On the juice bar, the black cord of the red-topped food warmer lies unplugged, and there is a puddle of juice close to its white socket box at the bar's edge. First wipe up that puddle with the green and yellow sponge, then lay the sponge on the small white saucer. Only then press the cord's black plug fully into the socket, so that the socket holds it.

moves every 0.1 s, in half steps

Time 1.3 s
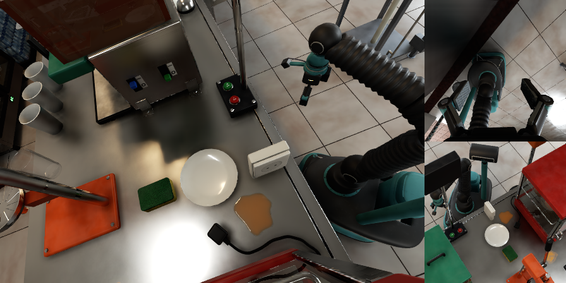C562 R553669371500600500544500590096e620644310

hold
R500494500
R500482500e500482500
R500466500e500464500
R500454500e500454500
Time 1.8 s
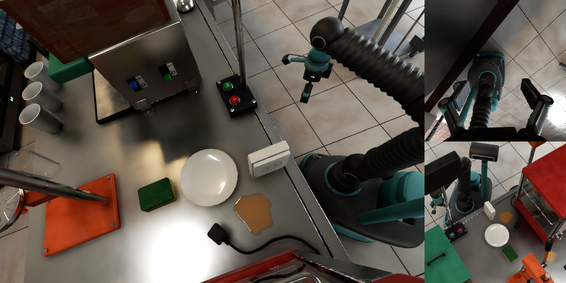C562 R553664371500600500544500590096e619640310

R500446500e496456503
R500450500e498458503
R500458500e500460500
R500462500e501460498
R500464500e501460498
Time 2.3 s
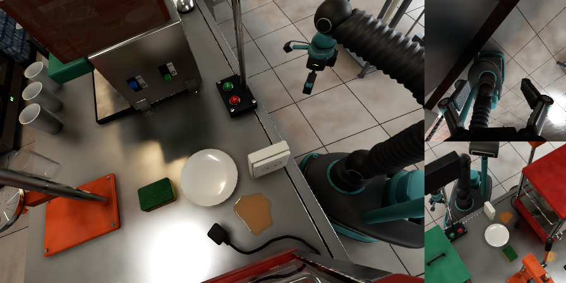C562 R553653371500600500544500590096e619629310

R500474500e504460497
R500488500
hold
hold
hold
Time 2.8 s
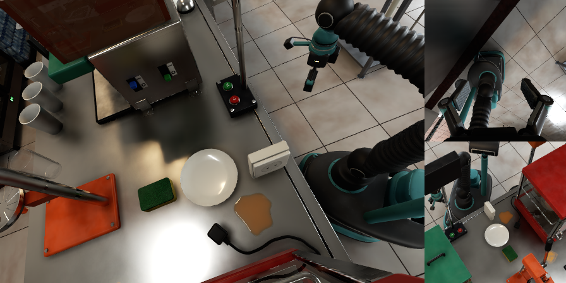C562 R553650371500600500544500590096e620624310

hold
R491492492500506504500
R478484483498516508500
R458468469496530516500
R439456457493542524500
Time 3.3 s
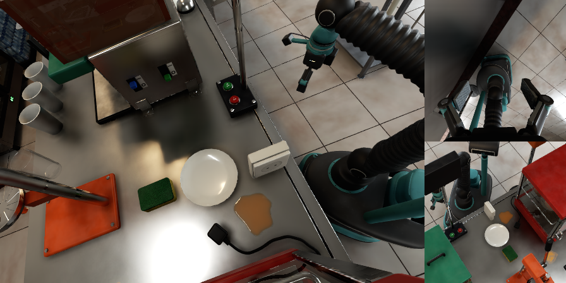C562 R546645366491600499558506582096e620624310

R423442441488552530500
R413436435480560532500
R408436430473564531500
R408438427467564530500
R407440425460562526500
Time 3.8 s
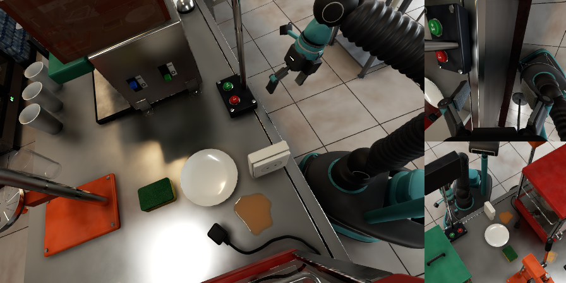C562 R523629348463593491586537535096e618624314

R404442426453560522500
R405444424449560517500
R406448422444558514500
R407450420437558510500
R408450419433556506500
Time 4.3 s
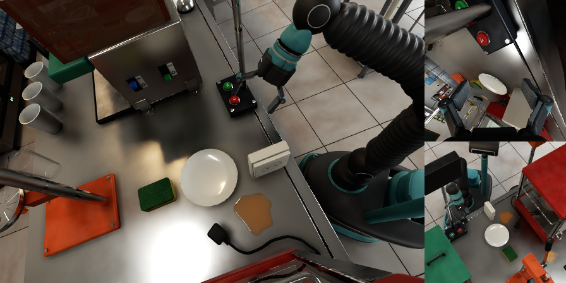C562 R498614328444578474581547465096e608623319

R410452415431554500500
R413454414429550497500
R423460420432544494500
R436466430439536493500
R456476448456524496500
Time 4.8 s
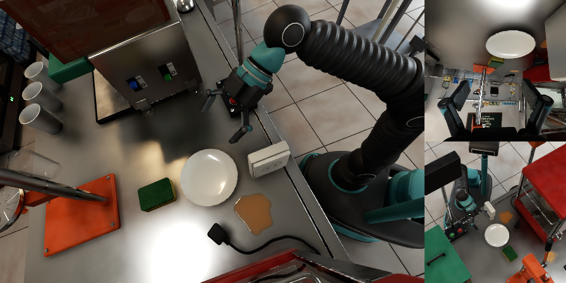C562 R478604307434562458558508419096e595624321

R472484468472514496500
R487492486487508499500
hold
R501498498499500502500
hold
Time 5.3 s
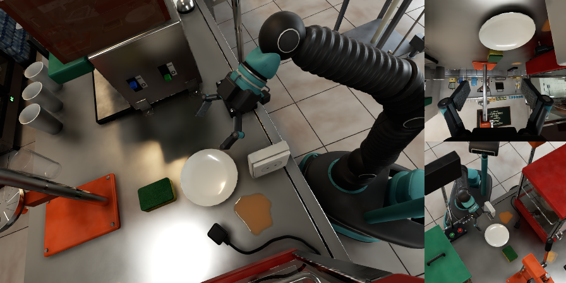C562 R476603304432559456554500416096e593624321

R498502499
R489504491500498500500
R473512483500496500500
R450526467498492499500
R431534455497488501500
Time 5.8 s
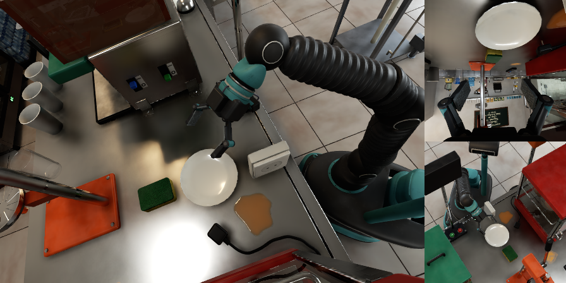C562 R468606299434559453558500419096e588625321

R418542445497488501500
R419542443496488503500
R419544441498490503500
R419544441497490505500
R422542443496492507500
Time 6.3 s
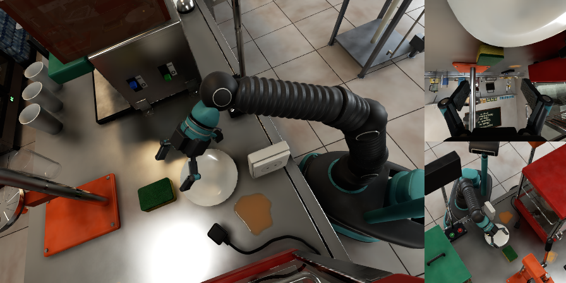C562 R446618284438556445566500425096e568631318

R427540450494494506500
R445530462497496505500
R465520476498496503500
R486506488
R495502497
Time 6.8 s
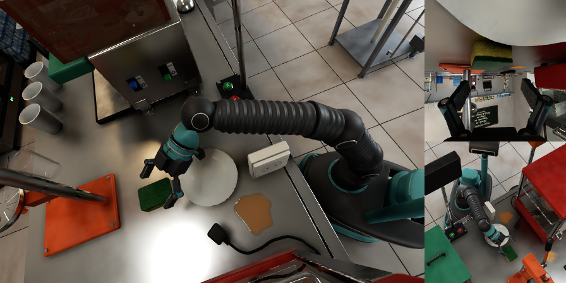C562 R435624276438553442568500427096e557637316

hold
hold
R498504499
R496512500
R491522500
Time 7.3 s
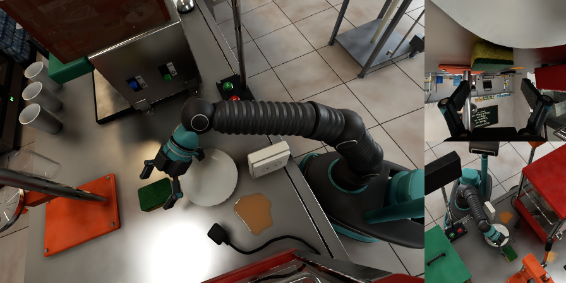C562 R435626276438553442568500427096e557637316

R489530499
R486536497
R486536497
R489526499
R496516500
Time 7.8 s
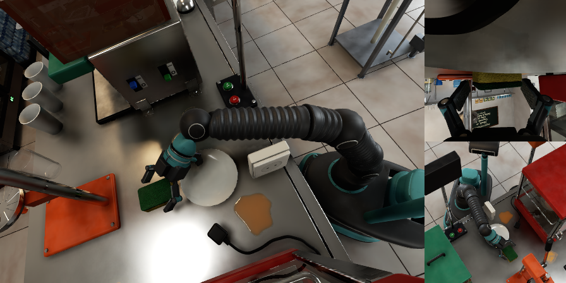C562 R432634275438553442568500427096e558637316

hold
R500502500
hold
R500500500500500500460
R500500500500500500460
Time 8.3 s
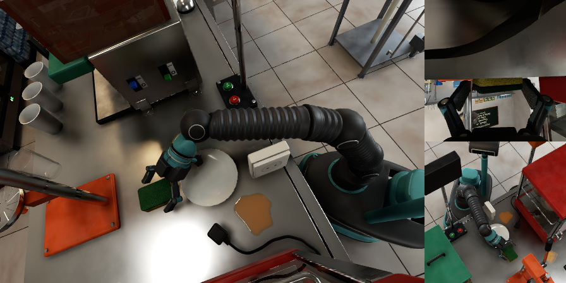C562 R431634275438553442568500427096e558637316

R500500500500500500460
R500500500500500500460
R500498500500500500460
R500500500500500500490
R500504500500500500490
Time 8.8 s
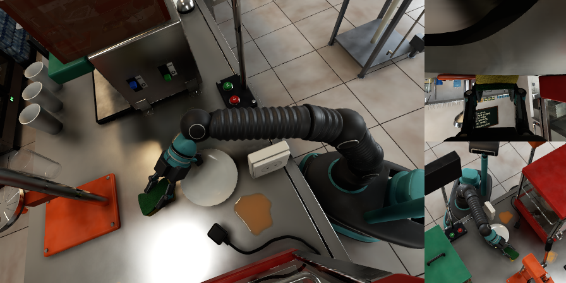C562 R432634276438553442568500427046e558636316

R498504499500500500490
R498502499500500500490
R500502500500500500490
R500502500500500500490
R497504501501500498490
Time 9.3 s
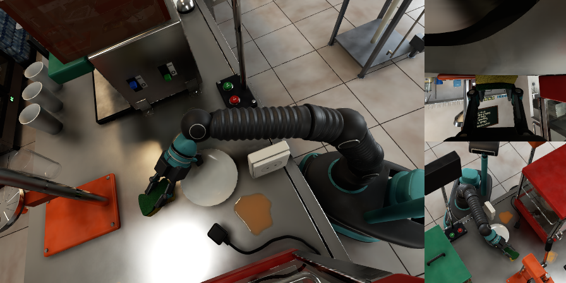C562 R432634276438553442568500427039e558636316

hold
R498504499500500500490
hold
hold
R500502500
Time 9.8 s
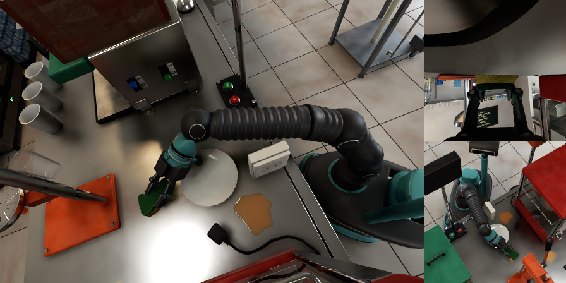C562 R431634276438553442568501427039e558636316

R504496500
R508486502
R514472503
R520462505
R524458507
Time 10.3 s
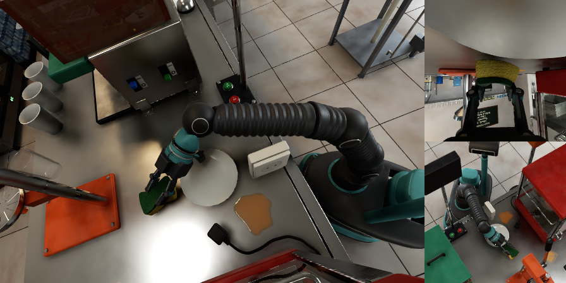C562 R434629276438553442568500427039e559636316

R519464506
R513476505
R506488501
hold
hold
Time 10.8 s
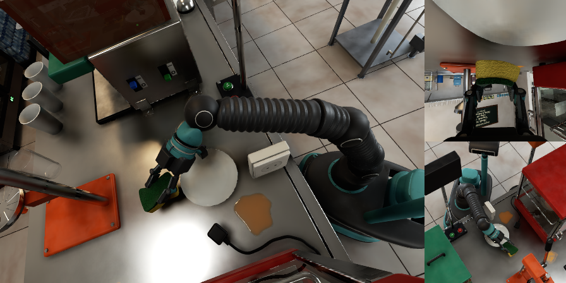C562 R437623277438553442568500427045e560635316

hold
R503496502509494508500
R507490504520486518500
R514482503538474535490
R519480504553462548490
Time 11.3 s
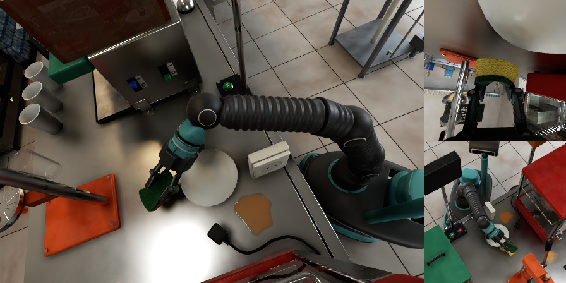C562 R439621277436553444575528440037e561635316

R521478503563456556490
R520478502568456559490
R520480497571456558510
R521482496574456556508
R516484495575456554500
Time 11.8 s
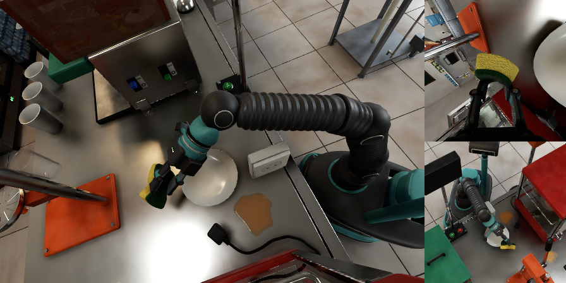C562 R445616277430552451556582508038e569631315

R516484493576456552500
R512488491579458551500
R515488490579458551500
R514490487579456547500
R514490487580456545500
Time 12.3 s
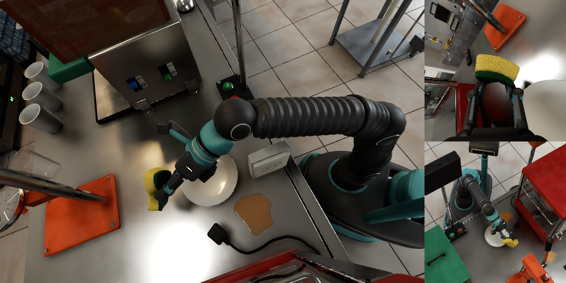C562 R448613274424552460502563578038e575629313

R515490486581458543500
R518490489581458543500
R519492487583456540500
R523490488586456539500
R526494487587458537500
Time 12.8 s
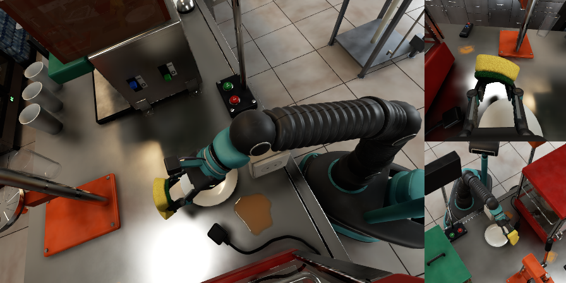C562 R453610271420550468456485588038e581627312

R532492488585458536500
R536494488587458533500
R541494489588456531500
R547496490587456528500
R552498490588456527500
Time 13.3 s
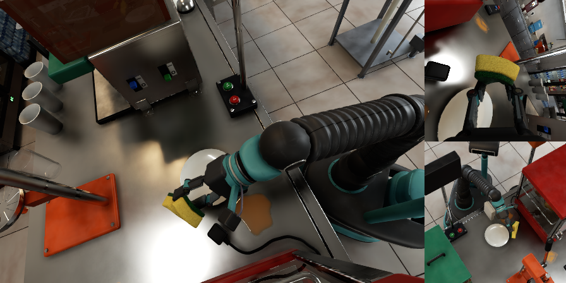C562 R464609268416549475446420526038e592625313

R554500489588456527500
R556504490589456525500
R558508491590456523500
R559514494588454522500
R558524496588454519500
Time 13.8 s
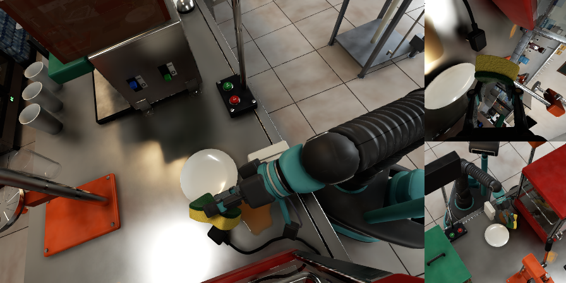C562 R479611265415548480473426438038e605623317

R556532499589454518500
R549544498588452515500
R545552498585452511500
R536560497573460509500
R526562499558468507500
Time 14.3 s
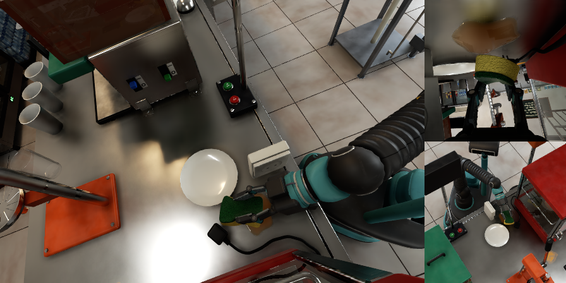C562 R490623265416551483510483402038e616623324

R514558499535480503500
R505548498516490500500
R501538498
R502528501
R508518507
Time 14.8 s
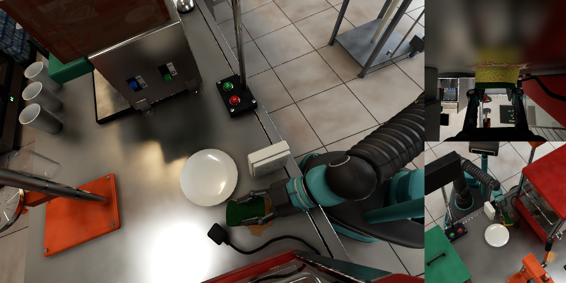C562 R492634264416552483520500402039e619624326

R514512512
R519508520
R522508522
R524506523
R523506520
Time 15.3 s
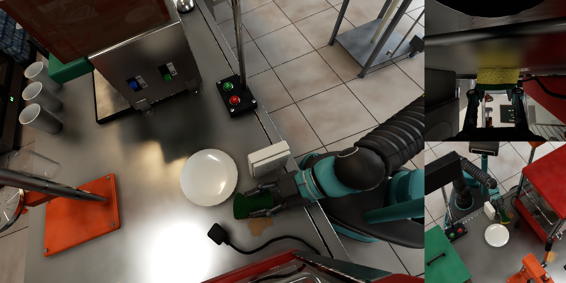C562 R498635269416552483520500402039e625625330

R518506508
R512506495
R508506482
R507506472
R502506467
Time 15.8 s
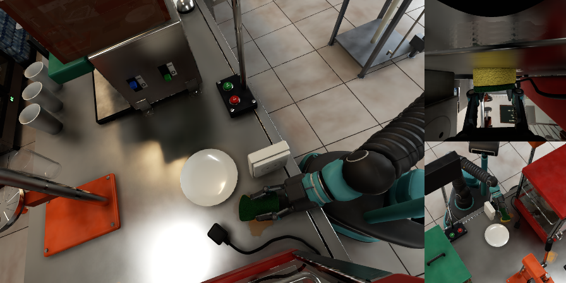C562 R501635266416552484519501402039e626625331

R499506465
R496506463
R494506462
R493506464
R493506468
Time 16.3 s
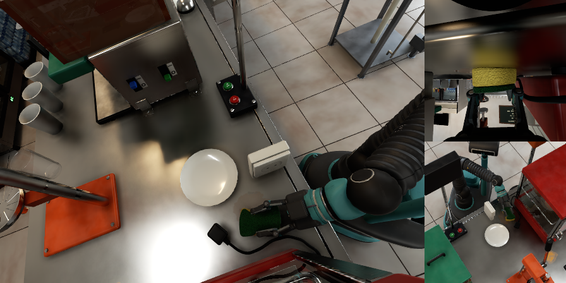C562 R500634258416553484519501402039e620624329

R488506477
R484506488
R482506504
R483506518
R483506527
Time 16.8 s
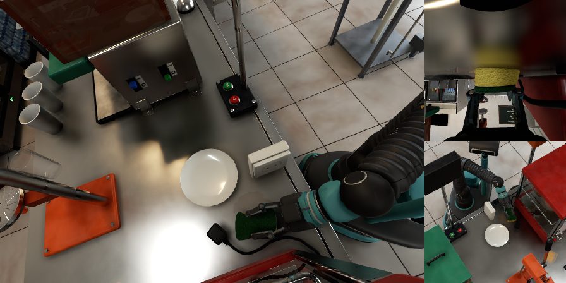C562 R497635258417553483520500402039e618624327

R485504531
R487492527
R488478525
R488464521501504498500
R484454521501510498500
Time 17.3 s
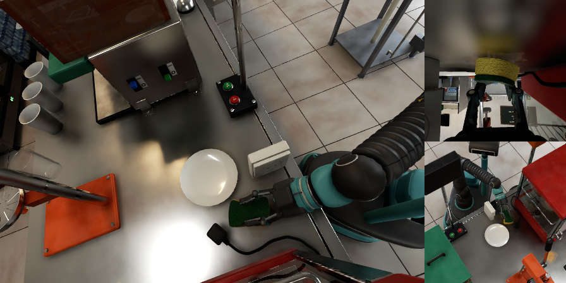C562 R494629264417554485518500402038e619624326

R466460527500526496500
R446476539500542496500
R434488548500556496500
R430494555501566498500
R434496560501566503500
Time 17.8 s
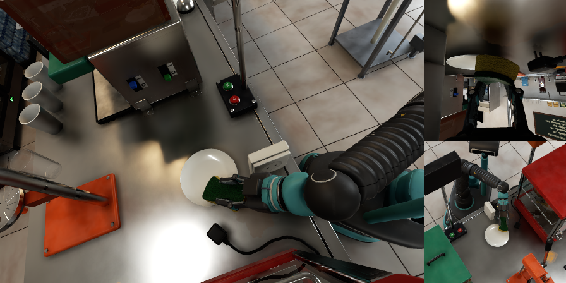C562 R479624276421557522474501404038e603623315

R444496558501560507500
R462496547502546508500
R475500532504530505500
R490498517503514504500
hold
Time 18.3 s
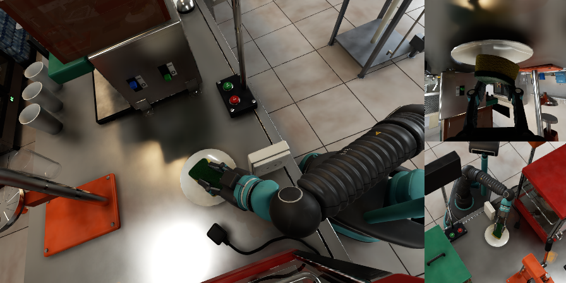C562 R471624285428553545447500415038e590626307

hold
R500500500500502500500
hold
hold
R498504503
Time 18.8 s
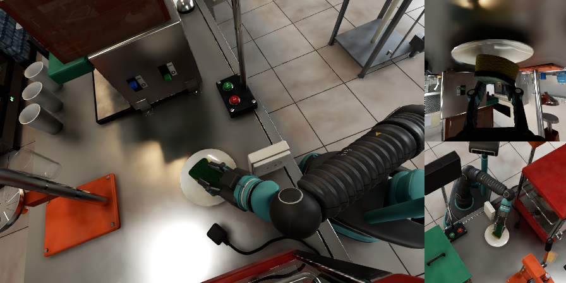C562 R471624285429553546446500416038e590626307

R495508504
R492516507
R489522508
R486526508
R489524508
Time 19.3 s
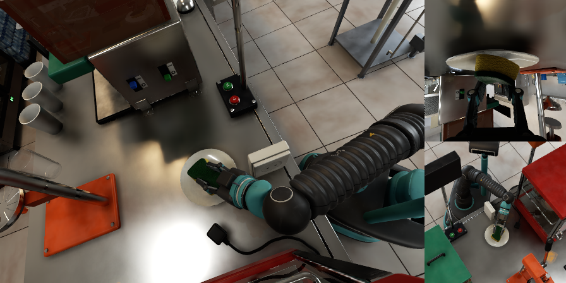C562 R468629287429553546446500416038e589626307

R491518504
R495512504
R496506503
hold
hold
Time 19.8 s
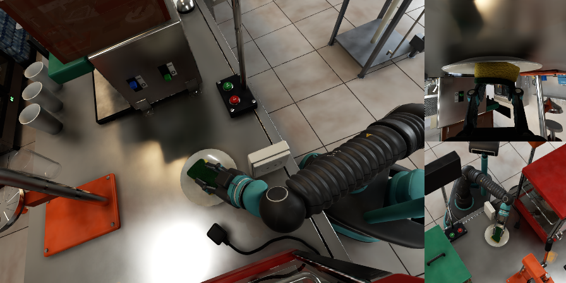C562 R467631287429553546446500416038e589626308

hold
R500500500500500500540
R500500500500500500540
R500500500500500500540
R499500502500500500540
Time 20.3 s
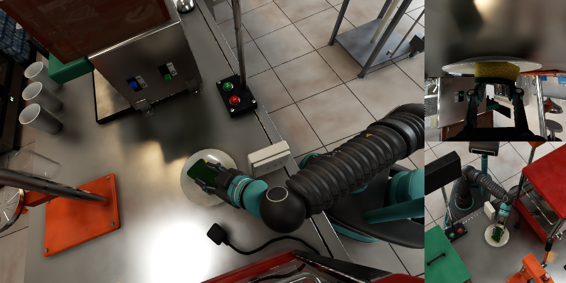C562 R467631287429553546446500416046e589626308

R499500502500500500540
R500500500500500500531
hold
hold
R502498501
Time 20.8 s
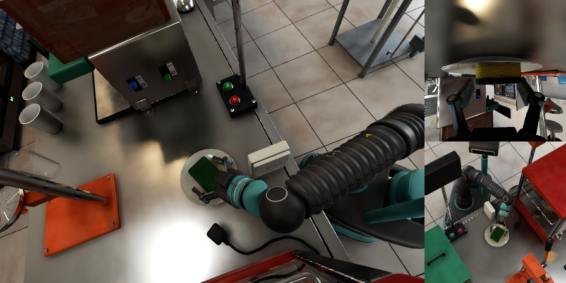C562 R467631287429553546446500416083e589626308

R502490501
R505480498
R509466496497500501500
R512454491492502502497
R514452480474510506500
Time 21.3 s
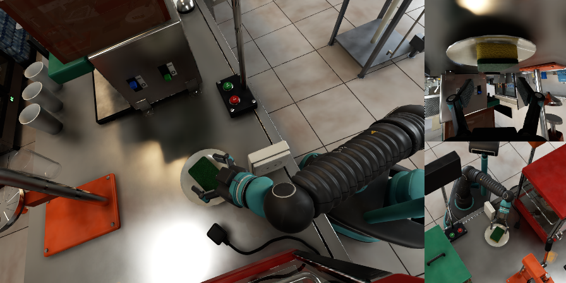C562 R470623286429554544445495417083e589626307

R513460464453518510493
R514470451432526515500
R517478441418532516489
R518486439414538511500
R518490439412542506496
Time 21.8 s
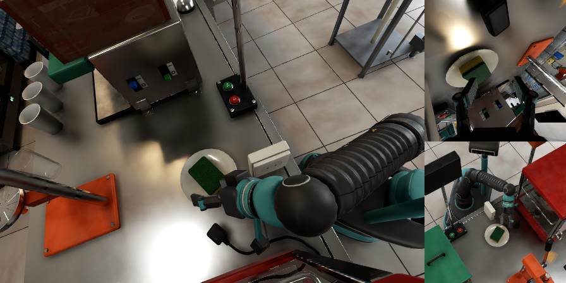C562 R473617273430567524431447451072e584627303

R518494439413544499500
R517498441415548496500
R514504442417550488500
R511512444419550480500
R503522449424546471500
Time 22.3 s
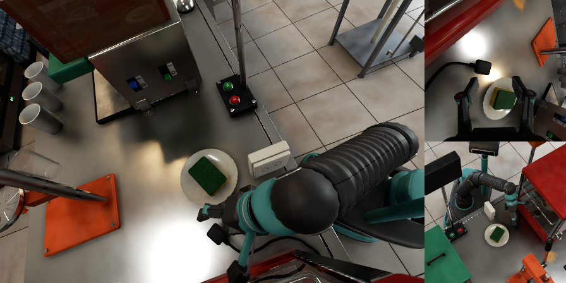C562 R478617256442581493423448538067e577630299

R498528455432538466497
R491528467449524472500
R489522482468510480500
R494512494484502488500
hold
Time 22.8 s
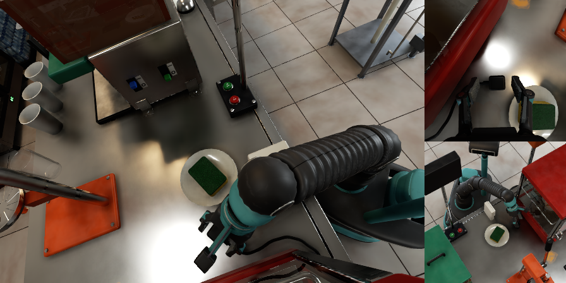C562 R476623249455585472424481562064e570633300

hold
hold
hold
R500500500
hold
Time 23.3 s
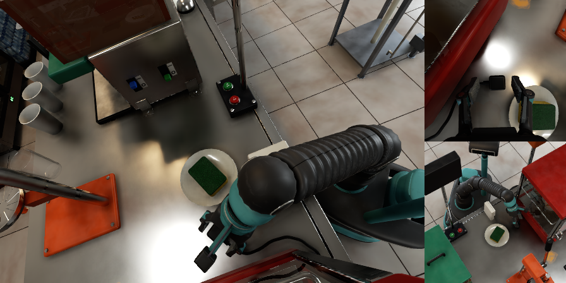C562 R476623249455585472424481562064e570633300

hold
R496506500498502499500
R492512498499502497493
R486520497498502495500
R482528495497502494491
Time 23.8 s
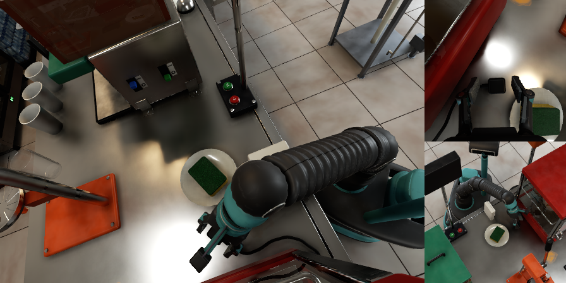C562 R474626249457586472425483564064e569633299

R481528496497502496500
R484526496499502497500
R489518496
R493512496
R498504499
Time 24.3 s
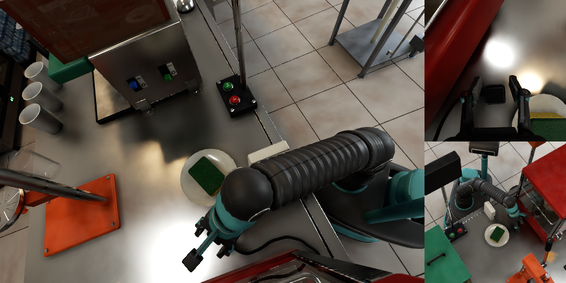C562 R471631248459587472425485564055e567634299

hold
hold
R500500500500500500460
R500500500500500500460
R500500500500500500460
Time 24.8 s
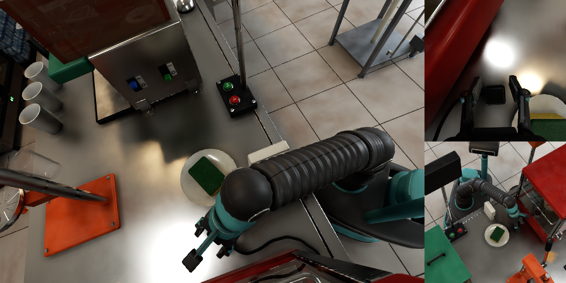C562 R470631248459587472425485564053e567634299

hold
R500500500500500500460
R502500501500500500490
R502500501500500500490
R500500500500500500490
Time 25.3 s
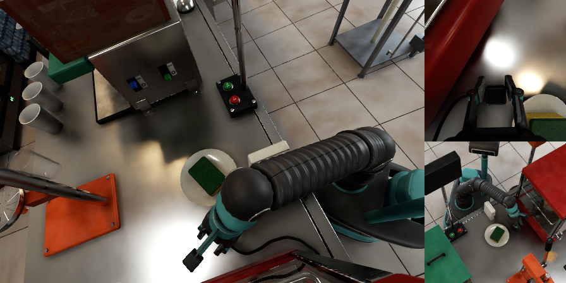C562 R471631248459587472425485564039e568634299

R500498500
R500492500
R500484500
R500478500
R502476501
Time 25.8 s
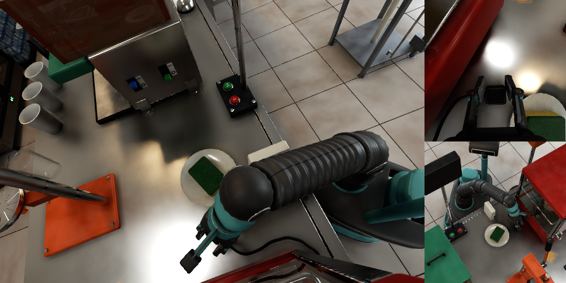C562 R471628248458586472425485564039e565635298

R502480501
R499488502
hold
hold
hold
